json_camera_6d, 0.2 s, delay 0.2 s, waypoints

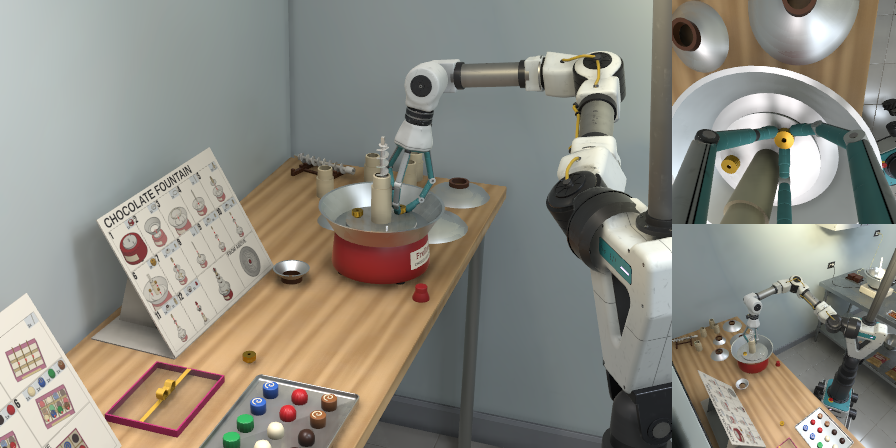R 143 -37 2373, -16 90 40, 61 41 -68, 20, tips 0 -16 198, 15 7 198, -14 9 199. Base. Camera 1078, 0 -91 -42
{"arm": {"position": [0.143, -0.037, 2.373], "rotation": [0.778, -0.128, 0.615, 0.607, 0.408, -0.682], "gripper": 0.020, "thumb": [0.000, -0.016, 0.198], "index": [0.015, 0.007, 0.198], "middle": [-0.014, 0.009, 0.199]}, "base": [0.000, 0.000, 0.000]}

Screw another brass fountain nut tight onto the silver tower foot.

{"arm": {"position": [0.142, -0.037, 2.374], "rotation": [0.238, -0.276, 0.931, 0.964, 0.183, -0.193], "gripper": 0.021, "thumb": [0.000, -0.016, 0.197], "index": [0.014, 0.007, 0.198], "middle": [-0.015, 0.009, 0.199]}, "base": [0.000, 0.001, 0.000]}
